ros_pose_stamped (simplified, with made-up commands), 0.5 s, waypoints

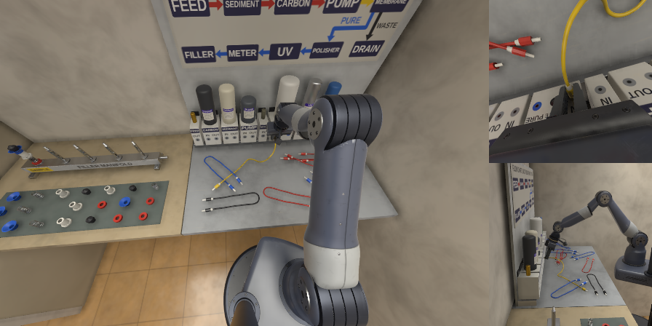R 608 272 82, 30 17 -94, -47 88 1, 13. Base. Head 23 54. Camera 6 182 678, 54 23 -81, 39 -92 0
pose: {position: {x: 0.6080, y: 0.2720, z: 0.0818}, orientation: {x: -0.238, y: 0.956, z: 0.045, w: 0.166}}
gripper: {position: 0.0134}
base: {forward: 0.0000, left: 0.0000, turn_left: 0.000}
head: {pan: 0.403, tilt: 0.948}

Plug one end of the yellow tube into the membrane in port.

pose: {position: {x: 0.6250, y: 0.2812, z: 0.0827}, orientation: {x: -0.238, y: 0.953, z: 0.047, w: 0.181}}
gripper: {position: 0.0000}
base: {forward: 0.0004, left: 0.0002, turn_left: 0.000}
head: {pan: 0.400, tilt: 0.946}
